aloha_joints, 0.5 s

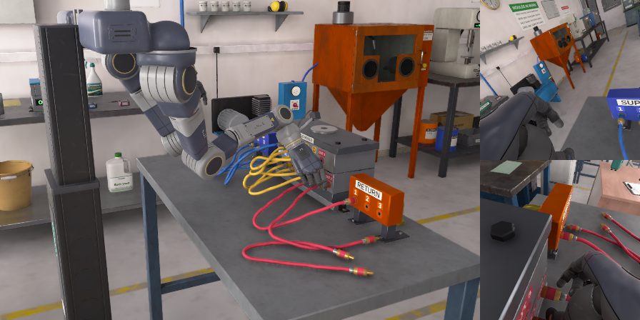R joints -41 41 28 62 -55 -90 122, 591 -110 933, 46 5 -89, -15 -98 -14, 19, tips 15 23 124, 15 71 126, 6 44 73, -10 41 64, -22 40 57. L joints -5 34 65 116 5 -84 -25, 448 472 1087, 42 1 -91, -72 -61 -34, 19, tips 15 -23 124, 15 -71 126, 7 -44 74, -10 -41 66, -22 -39 59. Torso joints 680. Base. Camera -255 -1199 1445, 44 84 -31, 89 -46 0
[-0.090, 0.600, 1.129, 2.025, 0.091, -1.461, -0.429, 0.20, 0.015, -0.023, 0.124, 0.015, -0.071, 0.126, 0.007, -0.044, 0.074, -0.010, -0.041, 0.066, -0.022, -0.039, 0.059, -0.715, 0.719, 0.497, 1.076, -0.967, -1.576, 2.136, 0.20, 0.015, 0.023, 0.124, 0.015, 0.071, 0.126, 0.006, 0.044, 0.073, -0.010, 0.041, 0.064, -0.022, 0.040, 0.057, 0.680, 0.000, 0.000, 0.000]

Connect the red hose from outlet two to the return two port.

[-0.091, 0.600, 1.129, 2.026, 0.090, -1.461, -0.428, 0.20, 0.015, -0.023, 0.124, 0.015, -0.071, 0.126, 0.007, -0.044, 0.075, -0.010, -0.041, 0.066, -0.022, -0.039, 0.060, -0.710, 0.644, 0.491, 1.347, -0.963, -1.672, 1.941, 0.20, 0.015, 0.023, 0.124, 0.015, 0.071, 0.125, 0.006, 0.044, 0.074, -0.010, 0.040, 0.066, -0.021, 0.040, 0.059, 0.679, 0.000, 0.000, 0.000]
